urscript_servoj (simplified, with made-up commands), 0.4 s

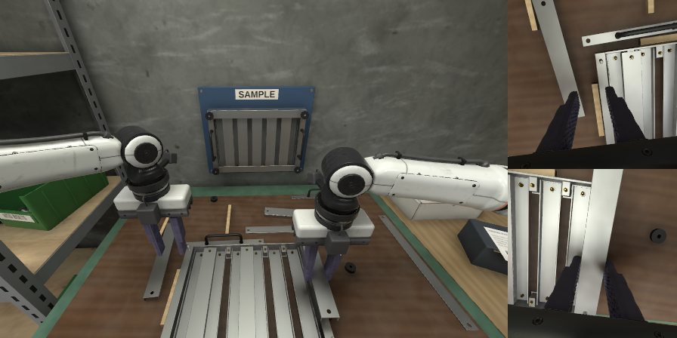R joints 87 58 -85 125 89 -93 82, 368 -229 86, 0 0 -100, -26 -97 0, 34. L joints 104 19 -106 82 105 -81 47, 506 75 104, 0 0 -100, -23 -97 0, 40. Torso joints 394. Base. Camera 156 -25 506, 82 -24 -52, -28 -96 0
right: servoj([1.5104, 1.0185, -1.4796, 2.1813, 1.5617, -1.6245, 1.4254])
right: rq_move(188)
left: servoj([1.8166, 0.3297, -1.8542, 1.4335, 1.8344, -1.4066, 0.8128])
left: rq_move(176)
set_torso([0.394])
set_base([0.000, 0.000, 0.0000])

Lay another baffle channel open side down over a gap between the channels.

right: servoj([1.5088, 0.8446, -1.4807, 2.2023, 1.5617, -1.6300, 1.6057])
right: rq_move(208)
left: servoj([1.8166, 0.3303, -1.8541, 1.4344, 1.8343, -1.4058, 0.8132])
set_base([0.000, 0.000, 0.0003])
